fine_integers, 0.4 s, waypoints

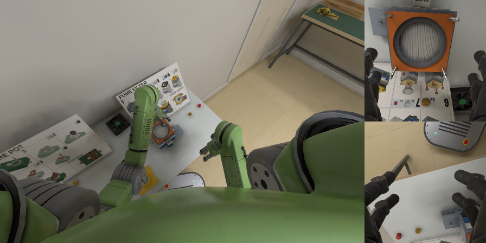R 232 -190 179, 0 0 -100, -26 97 0, 79, tips 18 -48 147, 18 47 146, -18 48 147, -18 -48 147. L 427 75 183, -2 3 -100, -52 86 3, 126, tips 18 74 146, 18 -73 147, -18 -74 147, -18 74 147. Base. Camera 93 -11 858, 44 -7 -89, -17 -99 0
23225,-19022,17900,-4064,31105,31,7923,1842,-4781,14688,1842,4742,14636,-1842,4838,14700,-1842,-4813,14666,42676,7514,18342,8388,-30100,-483,12610,1839,7397,14638,1842,-7284,14704,-1842,-7441,14692,-1842,7419,14653,0,0,0

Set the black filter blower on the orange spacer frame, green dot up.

23265,-19027,17893,-4063,31095,17,7958,1842,-4774,14690,1842,4776,14635,-1842,4829,14708,-1842,-4773,14667,38609,14149,21312,8762,-29595,-2143,12610,1839,7395,14639,1842,-7403,14670,-1842,-7432,14700,-1842,7343,14640,-8,12,0
